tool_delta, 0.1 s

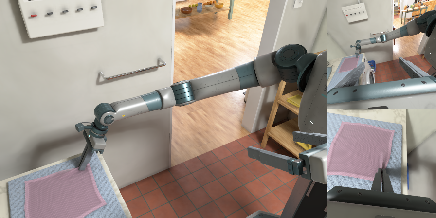R -334 838 740, -44 86 -24, -47 0 88, 5. L 265 431 448, -37 51 78, 91 3 42, 128. Camera 1763, 0 59 81, 100 0 0

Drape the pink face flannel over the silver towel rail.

R513501483500500501495 L500500500500500500500
